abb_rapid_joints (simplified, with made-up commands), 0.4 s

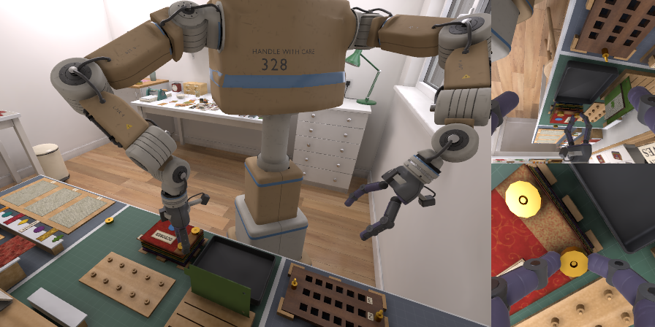R joints 47 59 -88 104 -59 -29 114, 255 -370 63, 0 0 -100, 97 22 0, 19, tips 0 -18 146, 0 18 146. L joints 88 9 -127 67 -27 37 -38, 413 35 195, -21 -53 -82, 93 -37 0, 95, tips 0 56 146, 0 -55 147. Torso joints 670. Base. Camera 735 -343 560, -84 26 -48, 29 96 1
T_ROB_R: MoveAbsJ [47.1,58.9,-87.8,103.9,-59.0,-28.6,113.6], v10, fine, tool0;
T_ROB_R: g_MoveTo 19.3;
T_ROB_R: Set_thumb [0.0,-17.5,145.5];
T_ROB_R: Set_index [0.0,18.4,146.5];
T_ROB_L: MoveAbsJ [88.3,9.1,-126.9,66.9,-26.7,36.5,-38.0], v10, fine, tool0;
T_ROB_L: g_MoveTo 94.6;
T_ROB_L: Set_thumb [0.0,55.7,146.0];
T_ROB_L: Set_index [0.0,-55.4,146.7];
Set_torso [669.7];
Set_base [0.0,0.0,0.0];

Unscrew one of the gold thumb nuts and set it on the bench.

T_ROB_R: MoveAbsJ [51.0,58.8,-93.5,104.9,-56.9,-28.5,63.7], v60, fine, tool0;
T_ROB_R: g_MoveTo 4.1;
T_ROB_R: Set_thumb [0.0,-7.7,141.7];
T_ROB_R: Set_index [0.0,0.7,139.7];
T_ROB_L: MoveAbsJ [88.4,9.2,-126.8,67.0,-26.7,36.5,-38.0], v10, fine, tool0;
T_ROB_L: g_MoveTo 95.1;
T_ROB_L: Set_thumb [0.0,55.9,146.0];
T_ROB_L: Set_index [0.0,-55.8,146.6];
Set_base [0.2,-0.1,0.0];
